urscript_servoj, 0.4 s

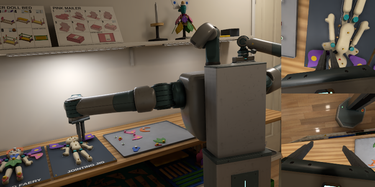R joints 127 72 -96 121 -64 109 -127, 419 -404 1111, 0 0 -100, 0 100 0, 128. L joints 74 71 -77 73 86 -86 36, 574 657 827, 0 0 -100, -57 82 0, 14. Torso joints 635. Base. Camera -920 519 1356, 97 -18 -18, -19 -98 -8
servoj([2.2207, 1.2540, -1.6688, 2.1061, -1.1166, 1.9051, -2.2209]) # right
rq_move(0) # right
servoj([1.2927, 1.2418, -1.3450, 1.2768, 1.5001, -1.5056, 0.6331]) # left
rq_move(226) # left
set_torso([0.635])
set_base([0.000, 0.000, 0.0000])

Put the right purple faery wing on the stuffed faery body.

servoj([1.2760, 1.2385, -1.3467, 1.2727, 1.4991, -1.4864, 0.6322]) # left
rq_move(229) # left
set_base([0.000, 0.000, 0.0002])
